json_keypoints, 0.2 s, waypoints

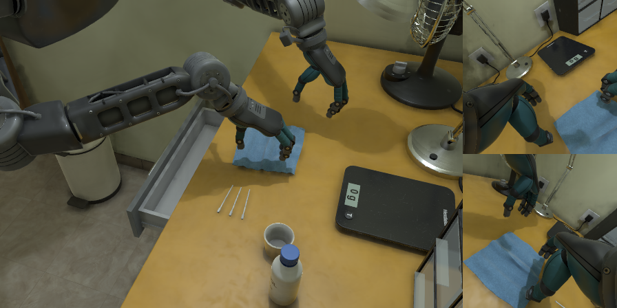R 624 -99 956, -2 8 -100, 93 37 1, 74, tips 15 3 124, 21 91 125, 4 92 125, -12 91 122. L 679 58 980, -19 -10 -98, -97 -11 20, 67, tips 15 -6 124, 21 -88 125, 4 -88 126, -13 -88 122. Base. Camera 865 -679 1561, -34 62 -71, 88 48 0
{"right": {"points": [625.9, -109.0, 1075.2, 580.1, -116.7, 955.0, 667.1, -81.6, 956.3], "thumb": [15.1, 2.6, 124.4], "index": [20.9, 90.7, 125.3], "middle": [3.7, 92.1, 125.4], "ring": [-12.0, 91.3, 121.8]}, "left": {"points": [701.8, 69.3, 1096.9, 637.0, 53.1, 988.2, 721.5, 62.3, 971.0], "thumb": [15.0, -6.0, 124.3], "index": [21.0, -87.8, 125.3], "middle": [4.4, -87.5, 125.6], "ring": [-12.6, -87.9, 121.8]}, "base": [0.0, 0.0, 0.000]}

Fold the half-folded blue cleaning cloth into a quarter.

{"right": {"points": [636.4, -107.6, 1063.2, 593.7, -113.8, 943.0, 674.9, -81.4, 944.3], "thumb": [15.1, 4.6, 124.4], "index": [20.9, 88.7, 125.3], "middle": [3.7, 89.1, 125.4], "ring": [-12.0, 89.3, 121.8]}, "left": {"points": [665.9, 52.6, 1075.5, 613.1, 37.3, 960.3, 699.0, 47.4, 952.3], "thumb": [15.1, -5.4, 124.3], "index": [21.0, -88.0, 125.3], "middle": [4.4, -87.1, 125.6], "ring": [-12.6, -87.6, 121.8]}}
